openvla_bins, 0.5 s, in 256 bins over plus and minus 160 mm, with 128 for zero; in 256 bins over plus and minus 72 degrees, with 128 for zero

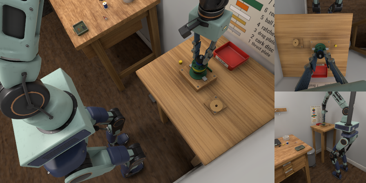R 227 -126 610, 19 45 87, -70 -56 45, 29. Base. Camera 1479, -19 -45 -87

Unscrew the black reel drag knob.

128 128 128 107 80 36 31 128 128 128
